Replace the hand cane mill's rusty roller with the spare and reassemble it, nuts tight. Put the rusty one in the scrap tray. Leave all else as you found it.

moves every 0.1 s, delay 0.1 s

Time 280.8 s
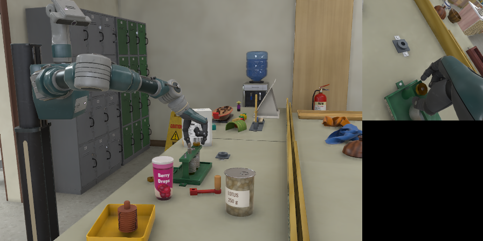C511 R512582566500600500596500530024t515520624i515574625m507543574r490540566l479539560e436513498

R499499501
hold
R498499499
R490499491
R484500483e482498486
R492500484e487499490
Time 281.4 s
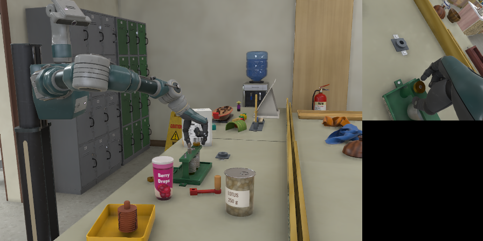C511 R510582564500600500595500530024t515520624i515574625m507543574r490540566l479539560e434513496

R504499492i500496500e499501499
R509500504e507500505
R508500513
R504500516
R502499515
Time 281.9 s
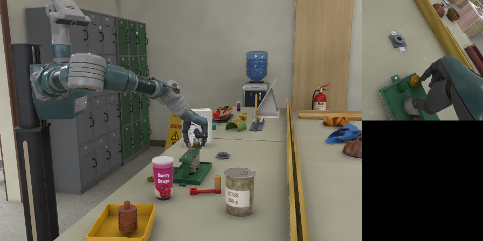C511 R511582562500600500595500530024t515519624i515574625m507543574r490540566l479539560e433512496

R500499510i500501500
hold
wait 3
Rt500502500i500498500
Rt500508500i500492500
Rt500511500i500489500
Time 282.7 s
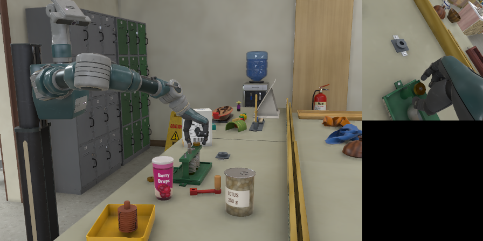C511 R512582566500600500596500530024t515520624i515574625m507543574r490540566l479539560e435512498

Rt500511500i500489500
Rt501504500i501491500
Rt501508498i501492498m500500499r500500499l500500499
Rt503524491i504478491m500500497r500500497l500500498
Rt505539481i507465480l500500497
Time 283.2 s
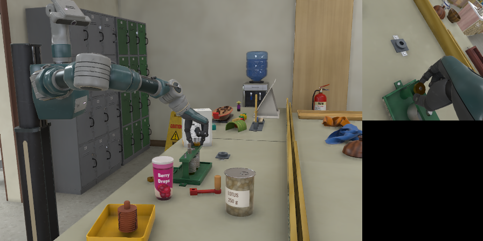C511 R512582565500600500596500530012t515527625i515564626m507543574r490540565l479539559e435512498

Rt505541480i507464480m500500497r500500497l501500497
Rt505543479i508462479m500500497r500500497
R499499502500501500500m500500497r500500497l501501497
R499499501500510500500m500500497r500500497
R499499501500520499500m500500497r500500497l500500498
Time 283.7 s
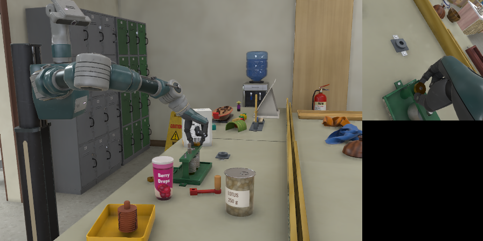C511 R512582565500600500596500527010t514528624i515563625m507544569r490540561l479539555e435512498

R499499501500524499500t507542479m500500497r500501497l500500498
R499499501500525500500e511498511
R499499501500525500500m500500497l500501498
R499498502499525500500
R499498502499525500500m500501498r499501499l500501499e514497516
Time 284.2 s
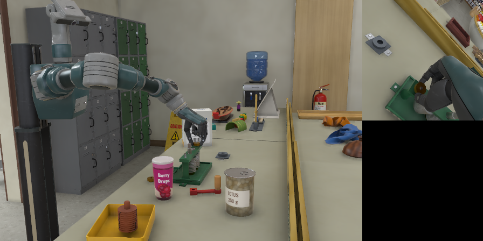C511 R512582565500600501599500483010t513529624i515563625m507544565r491541557l479540552e440512502

R499498502500525500500
R499498502500525499500
R499499502500525500500t508541479m500501499r500501499l500501499e514498519
R499498502500525500500
R499498502500525500500
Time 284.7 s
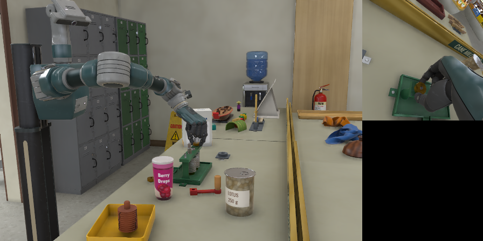C511 R512582565500600500580500440010t513529624i515564625m507545563r490542556l478541551e448511512

R499498502500525500500
R499498502500525500500
R499498502500525500500
R499498503500525500500e511503520
R499498503500525500500
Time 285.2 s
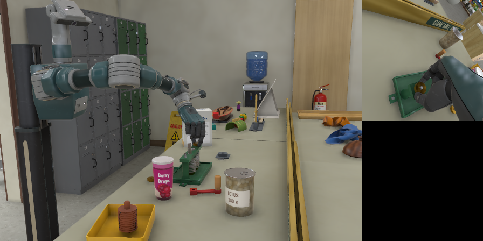C511 R512582565501600500545500410010t514530623i515564625m507545562r490542556l478542551e454513521

R499498503500525500500
R499498502500525500500e508497520
R499498502501525500500t508539481i509459478r500501500e507488522
R499498502501525500500e506485523
R499498502501525500500e506489522
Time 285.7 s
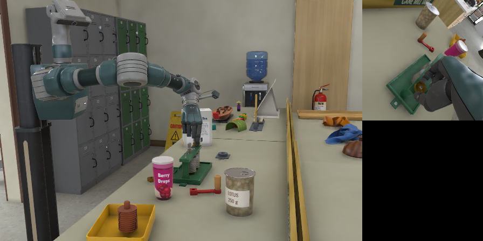C511 R512582565500600499499499400010t516531623i515565625m507545562r490543556l478542551e458512532

R500498502501525500500e505495519
R500498502501525500500t503538481i509459477e505497519
R500498502500525500500
R500498502500525500500
R499498502501525500500
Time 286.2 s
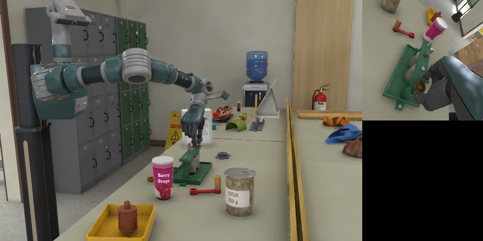C511 R512582565500600499454499411009t518531623i515565625m507545562r490543556l478542551e461510541

R499498502501523499500
R499498502501514499500
R499498502501505500500t502538481i509458477
hold
hold
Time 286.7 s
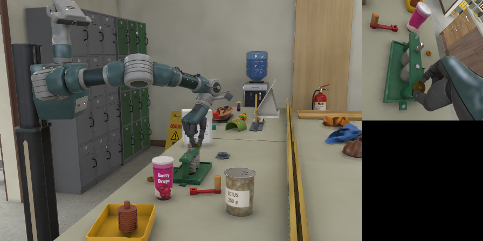C511 R512582565499600500432499427009t518531623i515565625m507545562r490543556l478542551e462514544

Rt500529488i506467485
Rt500511497i502488497
Rt500499500i500501500
Ri499502500
Rt500499500i500502500
Rt500498500i500501500
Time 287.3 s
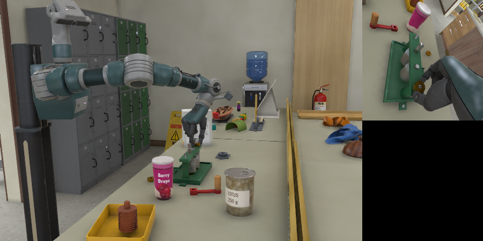C511 R512582566499600500432499427013t518529624i515568626m507545562r490543556l478542551e462514544

Rt499493500i500504500m500499502r500499501l500499501
Rt498490500i500508499m500499505r500500503
Rt498492500m500499506r500499504l500499504
Ri500502500m499500506r500497505l500499504
R499500500500499500500t499499500m499500506r500498506l501499506
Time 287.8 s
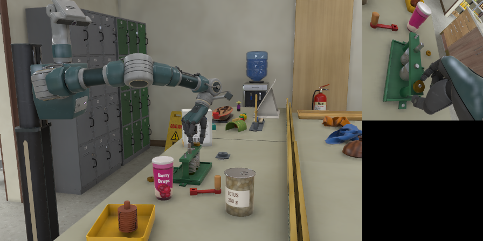C511 R512582566500600500432500426024t517521624i515576625m507544567r490543558l478541552e462514544

R499500499500493500500m500500505r500500504e499495500
R498499499499486500500t499500501m500499504r500501503l501499504
R498498500499479500500m500500502r500500502l500500502
R499499501500473500500t499500500m500500501
R499499501500471500500l500500501
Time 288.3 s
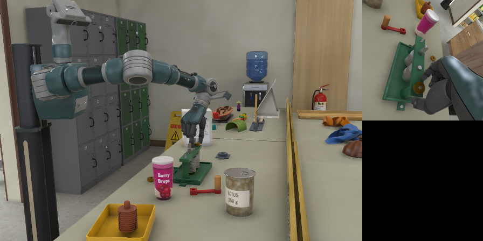C511 R512582565500600500448499415025t515519625i515575626m506543574r490541565l479539559e461510542

R499499500500470500500
R499499501500470500500r500500501e494488488
R499499501500471500500
R499499501499471500500
R500500500500470500500
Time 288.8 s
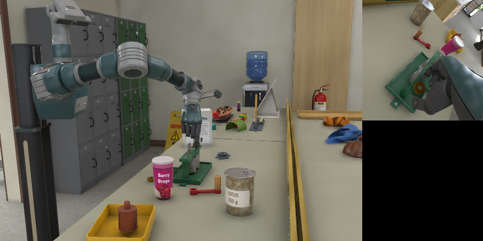C511 R511582565500600500500500400025t515519624i515575626m506544574r490541566l479539560e458504535

R500500501500470500500e491492483
R499499501500471500500
R499499501500471500500
R499499501500472500500e489496480
R499499501500482499500
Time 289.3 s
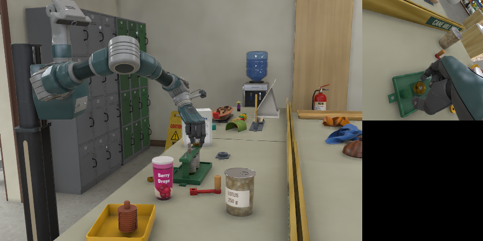C511 R512582565500600500553500415025t515519624i515575626m506544574r490541566l479539560e453500525

hold
R499500501500500500500
hold
Rt500502500i500496500
Rt500508500i500491500
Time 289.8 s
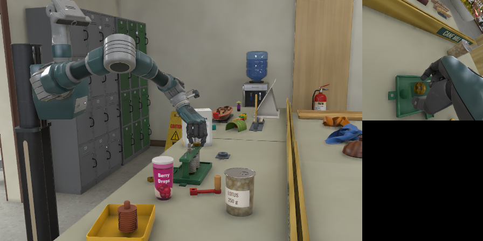C511 R511582565500600500566500425025t515519624i515575626m506544574r490541566l479539560e451500522

Rt500511500i500487500
Rt500511500i501487500
Rt500510500i500493499
Rt501506498i502490497r500500499l500500499
Rt502522491i504474489m500500498r500500497l500500498
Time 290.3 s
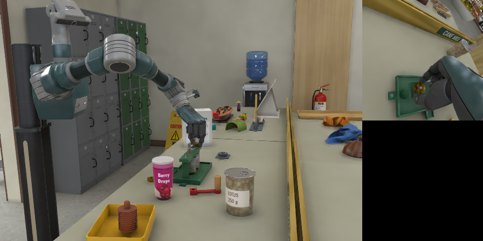C511 R511582565500600500566500425012t515528625i515565626m506544574r490541566l479539560e451499522

Rt505537482i508461479m500500497l501500497
Rt505540479i509459476r500500497
R499499502t505541480i509459477m500500497r500500497l501501497
R499499502m500500497
Ri509458476m500500497r500500497l500500498
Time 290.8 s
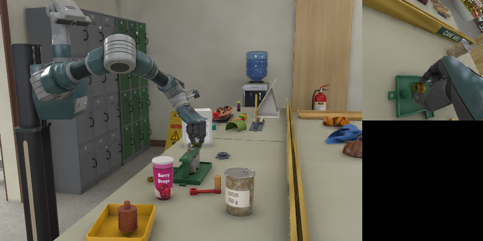C511 R511582565500600500566500425010t515529624i515564625m507544570r490541562l479540556e451500522

R499499502500502500500m500500497r500500497l500500498
R499499502500510500500
R499499502500519500500t506540480m500500497r499501497l500501498e508503514
R499499502500524500500
R498499502500524500500m500500497l500501498
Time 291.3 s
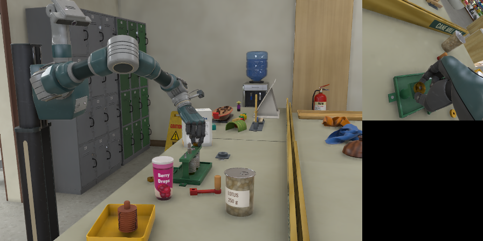C511 R512582565500600500550500414010t514530624i515564625m507544566r490541558l479540553e453500525

R498499502500524500500
R499499501500525500500m500501498r500501499e508505517
R499499502500525500500
R498499502500525500500
R498499502500525500500m500500499r500501499l500501499
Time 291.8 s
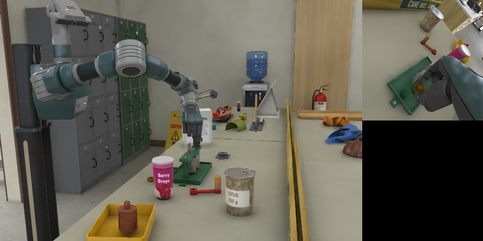C511 R512582565500600500507500400010t514530623i515565625m507545563r490542557l478541552e457503534

R498499502500524500500
R498499502500524499500
R498499502500525500500
R498499502501525500500t509539481e505510511
R498499502501524500500
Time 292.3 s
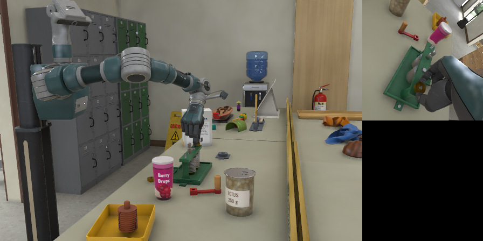C511 R512582565500600499462499407009t511531623i516565626m507545563r490543556l478542551e460509540

R497499502500518500500t512539481
R497499503500512500500
R497499503501509500500
R497499502501508500500t514539480
R497499503501509500500
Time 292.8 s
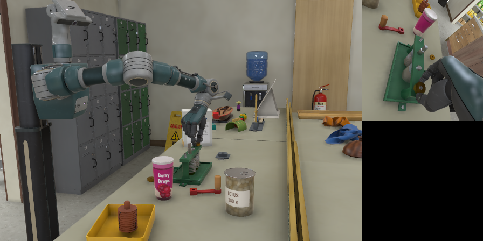C511 R512582565500600499439500421009t510530623i517564625m507545563r490543556l478542551e462512543

R498499503500508500500
R498499503500505500500
hold
R499499501500500500500
Rt515540480i508458477
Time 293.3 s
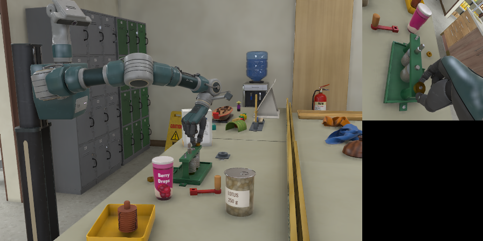C511 R512582565500600499433499426010t511530623i517564625m507545563r490543556l478542551e462513544

hold
hold
hold
R498499502500494500500t513534485i506465483
R498499502500487500500t505514496i502486496
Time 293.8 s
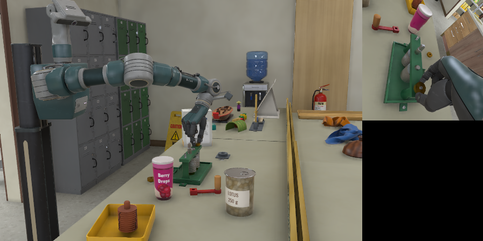C511 R512582565500600499434499425010t512530623i516564625m507545562r490543556l478542551e462513544

R499499501500486500500t499500500i500501500
R500499501500488500500t498499500
R499499501500491500500t498498500i500502500
R499497500500494500500i500501500
R498487500500496500500t499494500i500504500m500500501r500500501l500500501
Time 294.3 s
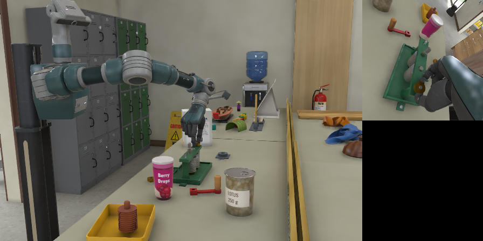C511 R512582565500600499452499412014t512527624i516568626m507545562r490543556l478542551e461511542

R496476498500496500500t501490500i499510499m500499505r500500503l500498504e495483495
R483475487500491500500t502486500i499514499m500499506r500499504l500499503e487470480
R468483474500485500500t503488500m500500506r500498507l500499504e479467463
R459496466500482500500i500506500m499500506r500499504e474477452
R457506465500481501500m499500505r500501504l501498504e472488451
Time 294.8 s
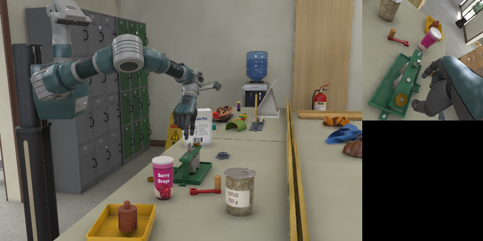C511 R503572557501600499469499405035t514513624i515581625m507544569r490541562l478541555e456499532

R458512466500481501500m500499504r500500502
R459515468500481501500r500500502l501499503
R459520469500481501500e468511454
R461525470500481501500m500500501r500499501
R466533474500481501500r500499501l500500501e470524462
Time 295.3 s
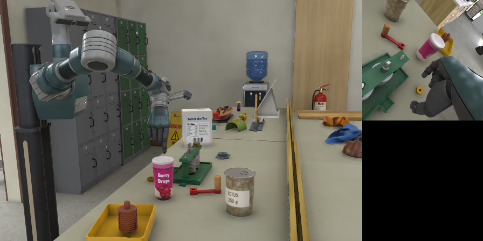C511 R480581539501600500504500400037t515511624i515582625m507543574r490541565l479539559e439498506

R473538481500482501500e474536467
R483535489500486501500e481537475
R492527495500490500500e489529486
R497515499e496515495
R499504501499498500500e498504497
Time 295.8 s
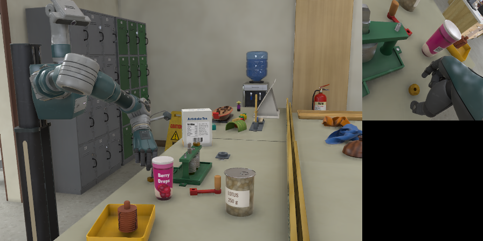C511 R471598531499600501530501405037t515511624i515582625m506543574r490540566l478539560e427513491

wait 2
R499500500
hold
R499502501t500506500i500494500
R499506501t500512500i500489500e499508498
R499510501500499499500t500512500i500488500e498512497
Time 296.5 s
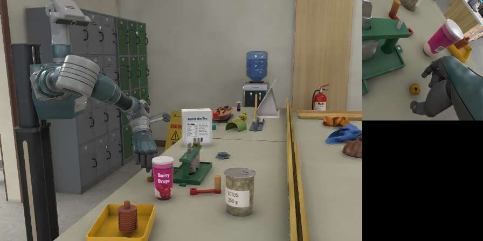C511 R471599531499600500531500405033t515513624i515580625m506543574r490540566l478539560e427516491

R498511501t500510500i500488500e498511497
R499508502500499500500t500509500i500489500e499508498
Rt500508500i500488500e500505500
Rt500509500i500495500
Rt501501499i501496498
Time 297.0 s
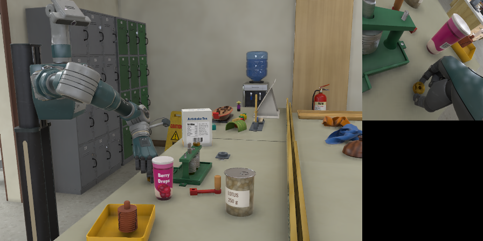C511 R470603531500600500532500405013t515527624i515565626m506543574r490540566l478539560e427519491

R499496500500498500500t501509497i502489496m500500497r500500498l501500498
R499488500500495500500t502516494i503481493r500500497
R500482501500491500500t502519494m500500497l501501497
R502480501500486500500t502520495i503482494m500500497r500500497l501500497
R504481500500483500500m500500497r500500497
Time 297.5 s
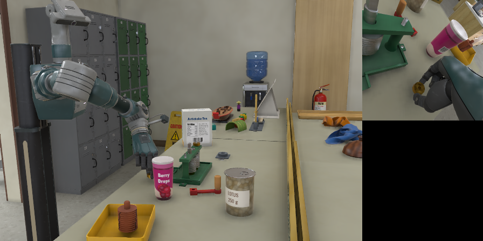C511 R471599531500600500539500408011t515527624i515563625m506544572r490540563l479539557e425517489

R505482500500482500500t501519495m500500497l500500498
R507483500500482500500i503481493m500500497r500500497l500500498
R508484501500482500500
R509485500500482500500m500500497r500501497l500501498e479504490
R511485500500482499500e480504491
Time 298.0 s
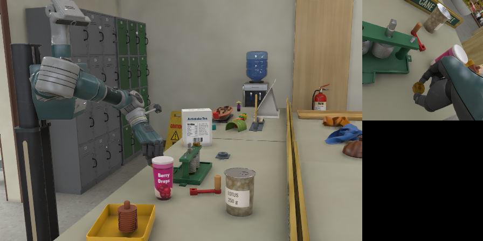C511 R474590531499600500567501426011t515528624i516563625m507544567r490540559l479539554e415515484

R512486499500482499500t502518494m500500497l500501498
R512486499500482500500r499501498
R512488499500482500500
R513488500500482500500m500501498r499501499l500501499
R514488500500482500500
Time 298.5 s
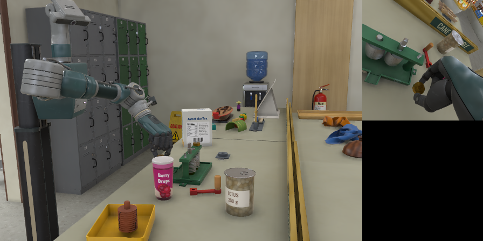C511 R481583530500600500588500452011t515527624i516563625m507544564r490541556l479540552e406515481

R514489499500482500500
R514490499500482500500r500502499
R514489500500482500500
R514489500500482500500
R513489499500482500500e498497500
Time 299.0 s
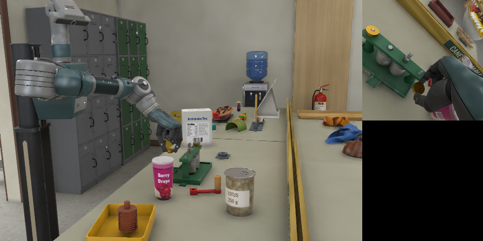C511 R489577530499600500599501484012t515528624i516563625m507545562r490543556l478541551e403515480

R513490499500482500500e500494501
R514489500500482500500
R514489500500482500500
R514489500500482499500
R510492500500486499500
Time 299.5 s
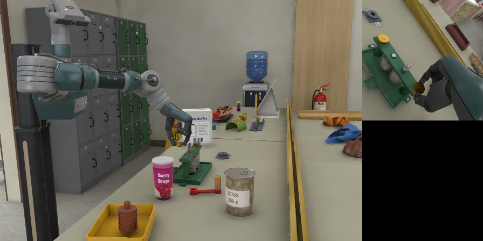C511 R497572529499600500598501517012t515528624i516563625m507545562r490543555l478541551e404512480

R504496500
hold
R499499501500500500500
Rt503518495
hold
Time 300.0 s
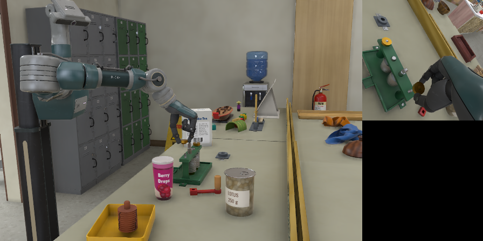C511 R500570528500600500595500530012t515528624i516563625m507545562r490543555l478541551e406512481

R500500501501500500500
R501502500503500500500
R502503498503500500500
R501504499502500500500
R500505501501500500500
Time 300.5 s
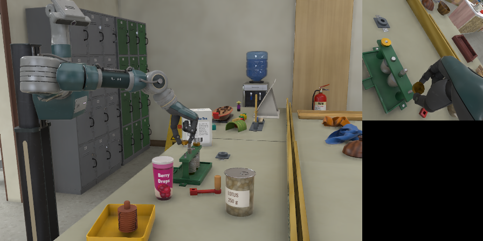C511 R501571528500600503595499530012t516527624i516563625m507545562r490543555l478541551e406513481

R499505502
R499504501
R499504501
R499505501
R499505501
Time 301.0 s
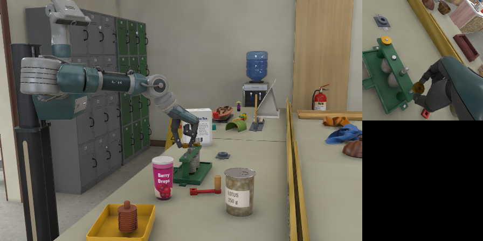C511 R501573528499600504595499530012t516527624i516563625m507545562r490543555l478541551e406514481

R499505501
R499505501
R499505501
R499504501
R499504502
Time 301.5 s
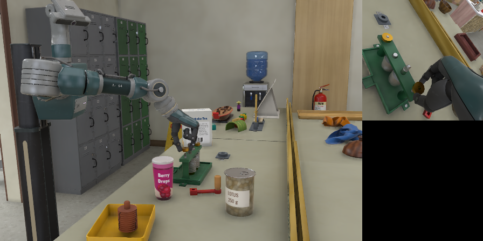C511 R501577528499600504595499530012t516527624i516563625m507545562r490543555l478541551e406515481

R499505502
R499505501
R499505501
R499504501
R499504501
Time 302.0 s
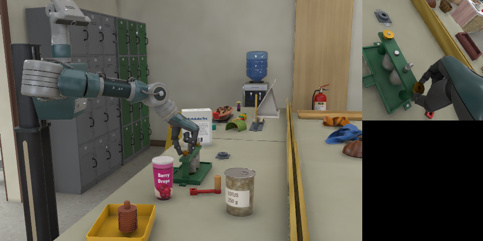C511 R501580528499600504596499530012t516527624i516563625m507545562r490543555l478541551e407515481

R499504501
hold
R499499501
hold
hold
hold
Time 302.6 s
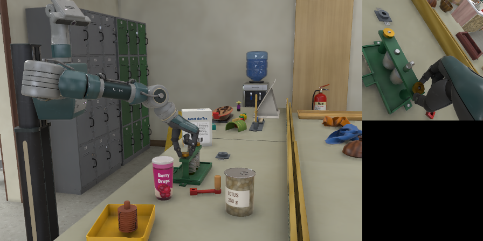C511 R501581528499600504595499530012t516527624i516563625m507545562r490543555l478541551e407516481

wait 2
R499499501500510501500t501519494i503482494
R498500501500519501500
R498500501499523500500
R498499501499522500500
R499499502500514500500
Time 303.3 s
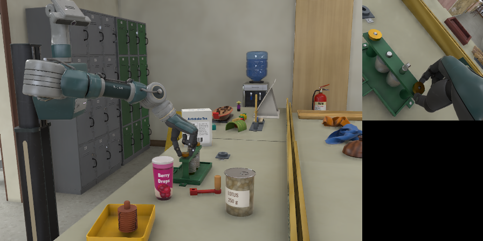C511 R501581528500600504600500504011t515528624i517563625m507545562r490543555l478541551e408515481

hold
hold
hold
R499500500500500501500t502509498i501490497
R499500499t501500500i500499500
Rt500499500i500501500
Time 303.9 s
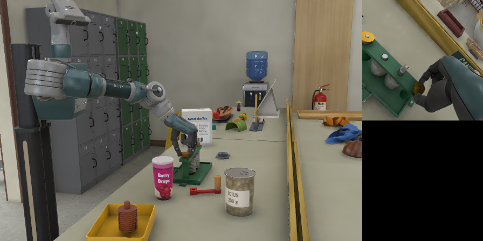C511 R501581528499600505600501495012t514528624i517564625m507545562r490543555l478541551e409515481

R497500499499500500500t499499500i500502500
R487500496497499499500t499498500i500502500
R477500493496498499500t499497500i500502500
R476500495497497500500t500494500i500505499m500499504r500498504l500500502
R480501501499497501500t501495500i500501498m500499506l500499503
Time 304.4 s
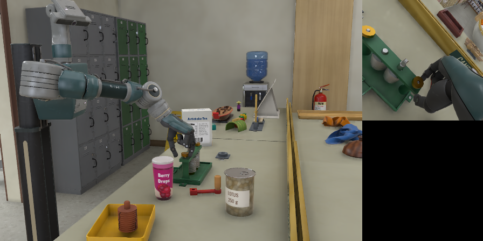C511 R497581525500600501600500497020t514525624i515574626m507545562r490543555l478541551e404516480

R486500511500496500500r500498507l501498506
R492499517500496500500m500500506r500500504
R498499521500496500500i501500500m500500506r500500503l500500503e507495502
R505500522500496500500i501504501r500500502l500500502
R511500514500496500500i500508502r500500502l500500502
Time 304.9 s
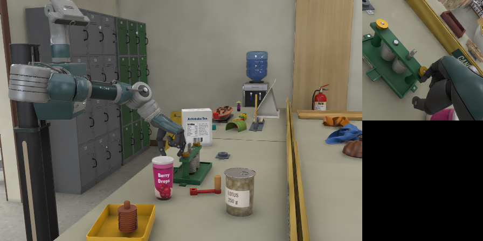C511 R490581528500600500600500501021t515520624i515568623m507543571r490541562l479540557e401517479

R513501503500496500500i500509502m499500502r500500502
R511501492500497500500i499508502r500500502
R507500486500497500500i499506501l501500501
R502500481500498500500r500499501
R496500482500498500500i498498500r500499501
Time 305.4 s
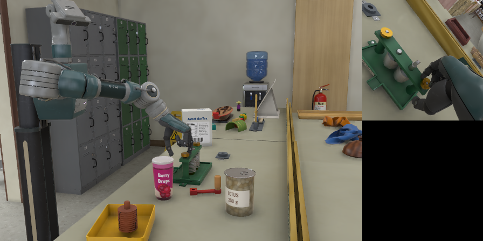C511 R496581530500600500600500509027t515520624i516580626m506543575r490541565l478539559e405516480

R490500489500497500500i499494500
R487500497500497500500i500491500
R487500506500497501500i501491499
R490500514500497501500i502490499
R495499520500496500500i502491499
